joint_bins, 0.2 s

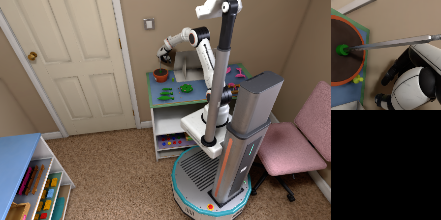R joints 6 36 84 -22 21 -36, 818 -127 877, 14 -53 -84, 89 43 -12, 9, tips 21 44 177, 23 88 178, 8 62 106, -14 57 94, -31 56 85. Torso joints 447. Base. Camera -574 730 1766, 64 -37 -67, -53 -85 -4

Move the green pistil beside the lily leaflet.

126 135 128 121 120 140 18 128 128 128 128 128 128 128 128 128 128 128 128 128 128 128 128 128 128 128
